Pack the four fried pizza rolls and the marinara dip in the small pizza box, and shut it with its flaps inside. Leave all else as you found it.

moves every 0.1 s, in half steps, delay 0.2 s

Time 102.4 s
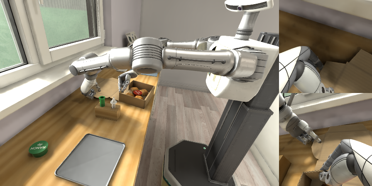C529 R481601440485571431409518539000t517542634i520556636m507548568r489547560e551547541 L442606435533575557567439542023t514477634i516422636m507453580r489457571e512527366

R504500498 Li501501500
hold
Li500502500
Rt502510497i500490496
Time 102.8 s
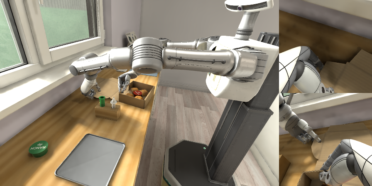C529 R481602439485571431410518539000t517542634i520556636m507548568r489547560e551547541 L442606435533575557567439542023t514477634i517422636m507453580r489457571e512527366

Rt501503499i500497499
Rt500499500i500501500
hold
Rt500499500
Rt500499500i500501500
Rt499497500i500503500
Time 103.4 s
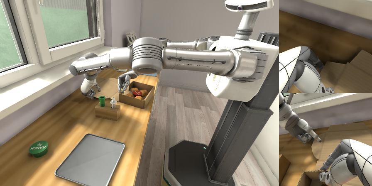C529 R481602439485571431409518539000t517540634i520558636m507548568r489547560e551547541 L442606435533575557567439542022t514477634i516422636m507453580r489457571e512527366

Rt499493500i499509499m500499504r500498503 Li501502499
Rt498490500i497512499m500500506r500499505
Rt498489500i497512500m500500506r500499506
Rt498489500i498511500r500499506
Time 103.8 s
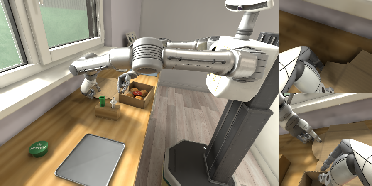C529 R481602439485571431409518539004t516535634i520563636m507548570r489546562e551547541 L442606435533575557567439542022t514477634i517423635m507453580r489457571e512527366

Rt499492500i499508500m500500502r500499505 Li499500500
Rt499496500i499505500m500500502r500498504
Rt500499500m500500502 Li499499500
R502498502t500501500m500500502
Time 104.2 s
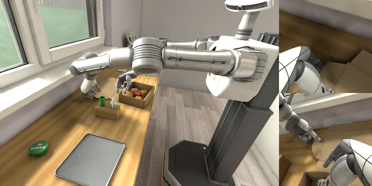C529 R481602439485571431410518539024t514523634i517577636m507548576r489544571e551547541 L442606435533575557567439542022t514477634i516423635m507453580r489457571e512527366

R502496502m500500502
R502490506m500500502 L504496502
R505474514m500500502 Li500500501
R502462524502500500500
R481464538506498500500m500499502 L504498502
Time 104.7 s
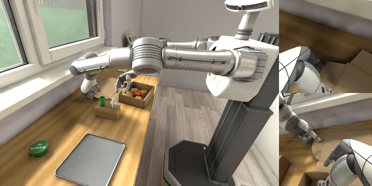C529 R481601440485571431410518539023t514524634i516578636m507548578r489543571e552546542 L442606435533575557567439542023t514477634i516422635m507453580r489457571e512527366

R456474552512496497500
R435488564517496493500 L502498502i500503499
R423492567519496492500
R417496569519494492500
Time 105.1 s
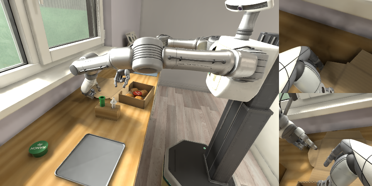C529 R475595450487575436409517538022t514524634i516578636m507547581r489543571e552538544 L443606435533575557567439542023t514477634i516421636m507453580r489457571e512527366

R423502565519494492500 L504496502500502500500i501502500
R440518549516496495500
R460534529512498497500
R481548512 L504498500i500501500
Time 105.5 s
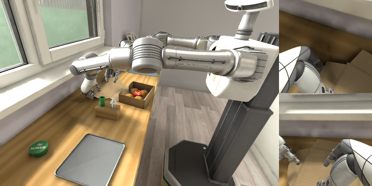C529 R457596465496585447409518537022t514524634i516578636m507547581r489543571e549537539 L443606436533575557567439542022t514477634i517423635m507453580r489457571e512527367

R496550500
R504544498 L504496502
R504534500 L504494504
R504522500 L504490504
